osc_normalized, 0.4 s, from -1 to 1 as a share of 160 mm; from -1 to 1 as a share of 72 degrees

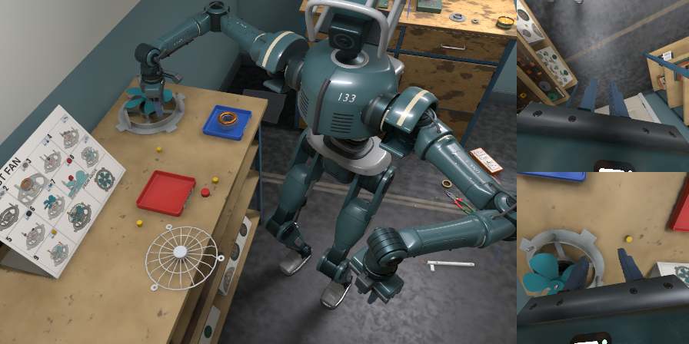R 315 -534 141, 0 0 -100, 71 70 0, 51. L 429 366 149, 0 0 -100, 20 98 0, 20. Base. Camera 903 475 1065, -48 -45 -75, -67 74 -2

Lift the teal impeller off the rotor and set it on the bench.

[-0.162, -0.528, 0.074, 0.002, 0.002, -0.122, 0.06, 0.000, 0.000, 0.000, 0.000, 0.000, 0.000, 0.64, 0.000, 0.000, 0.000]
